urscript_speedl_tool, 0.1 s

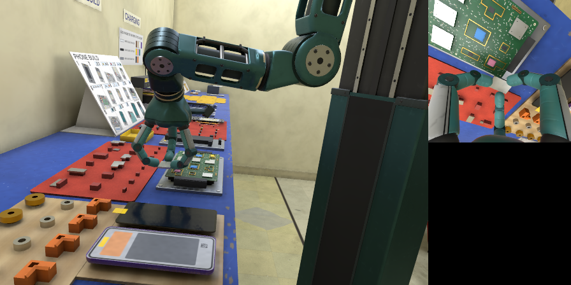R -85 217 598, 0 100 0, -5 0 -100, 29, tips 0 -22 135, 19 11 137, -20 12 136. Base. Camera 262, 2 25 97, 100 -9 0

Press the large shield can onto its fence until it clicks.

speedl(in_tool([0.135, -0.188, 0.022, 0.00, 0.00, 0.00]), a=5)
rq_move(231)
set_thumb([0.000, 0.000, 0.000])
set_index([0.000, 0.000, 0.000])
set_middle([0.000, 0.000, 0.000])
set_base([0.000, 0.000, 0.00])
